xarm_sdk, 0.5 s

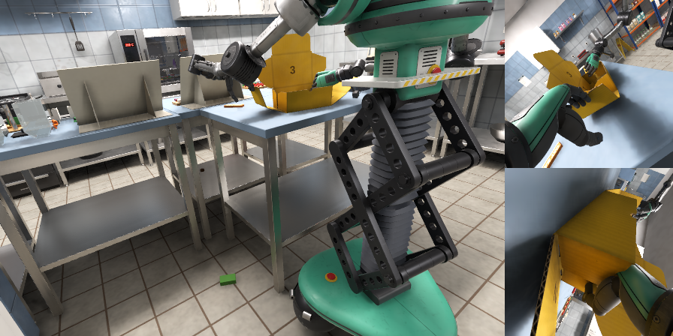R 543 -112 924, 92 -14 -35, 13 99 -7, 0, tips 17 37 106, 19 51 109, 7 45 62, -10 43 56, -22 42 51. L 518 269 959, 3 -42 -91, 0 91 -42, 67, tips 15 -6 125, 21 -88 126, 4 -87 125, -12 -89 121, -28 -90 109. Base. Camera -558 660 1117, 86 -32 -40, -38 -92 -9
right.set_servo_cartesian([543.4, -112.3, 924.1, -169.3, 68.9, -177.4])
right.set_gripper_position(0)
right.move_thumb(16.6, 37.3, 106.5)
right.move_index(19.1, 51.1, 108.6)
right.move_middle(6.7, 45.1, 62.4)
right.move_ring(-9.7, 42.8, 55.8)
right.move_little(-21.9, 41.9, 51.2)
left.set_servo_cartesian([517.9, 268.7, 959.1, -155.2, 1.4, -179.3])
left.set_gripper_position(593)
left.move_thumb(15.1, -5.5, 124.7)
left.move_index(21.1, -88.2, 125.6)
left.move_middle(4.1, -86.8, 124.9)
left.move_ring(-12.1, -89.3, 121.3)
left.move_little(-27.8, -90.3, 108.9)
base.move(0.0, 0.0, 0.0)

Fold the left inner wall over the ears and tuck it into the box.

right.set_servo_cartesian([543.4, -115.0, 907.8, -167.9, 71.9, -175.9])
right.set_gripper_position(1)
right.move_thumb(19.2, 49.9, 99.5)
right.move_index(21.8, 39.6, 100.6)
right.move_middle(6.6, 44.8, 63.3)
right.move_ring(-9.8, 43.0, 55.7)
right.move_little(-21.3, 41.2, 51.4)
left.set_servo_cartesian([517.1, 187.0, 1000.0, -160.1, 0.7, -180.6])
left.set_gripper_position(610)
left.move_thumb(14.9, -4.5, 124.2)
left.move_index(21.1, -88.5, 125.8)
left.move_middle(3.4, -89.9, 126.2)
left.move_ring(-12.1, -89.2, 121.3)
left.move_little(-27.1, -90.2, 108.5)
